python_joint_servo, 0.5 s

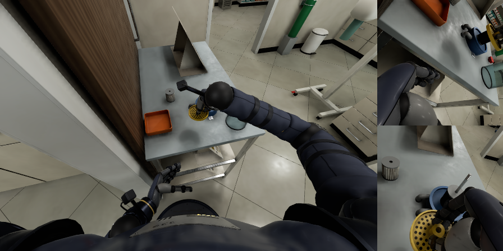R joints 54 30 -60 122 28 -100 88, 506 -67 136, 8 24 -97, 96 -29 1, 14, tips 15 30 124, 21 59 126, 4 59 125, -13 53 122, -28 55 109. L joints -45 24 -30 139 -6 -23 106, 260 10 55, 28 -95 -17, -84 -33 43, 96, tips 15 12 123, 21 -106 124, 4 -106 125, -13 -107 122, -28 -104 102. Torso joints 722. Camera 122 -4 573, 57 -3 -82, -6 -100 0
right.servo_j([0.937, 0.530, -1.050, 2.130, 0.487, -1.742, 1.544])
right.gripper.move(0.014)
right.move_thumb(0.015, 0.030, 0.124)
right.move_index(0.021, 0.059, 0.126)
right.move_middle(0.004, 0.059, 0.125)
right.move_ring(-0.013, 0.053, 0.122)
right.move_little(-0.028, 0.055, 0.109)
left.servo_j([-0.780, 0.423, -0.530, 2.423, -0.113, -0.399, 1.848])
left.gripper.move(0.096)
left.move_thumb(0.015, 0.012, 0.123)
left.move_index(0.021, -0.106, 0.124)
left.move_middle(0.004, -0.106, 0.125)
left.move_ring(-0.013, -0.107, 0.122)
left.move_little(-0.028, -0.104, 0.102)
torso.move(0.722)

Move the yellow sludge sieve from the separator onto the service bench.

right.servo_j([0.768, 0.557, -1.217, 2.107, 0.287, -1.540, 1.578])
right.gripper.move(0.000)
right.move_thumb(0.017, 0.038, 0.122)
right.move_index(0.020, 0.052, 0.124)
right.move_middle(0.004, 0.057, 0.124)
left.servo_j([-0.781, 0.422, -0.530, 2.422, -0.113, -0.398, 1.848])
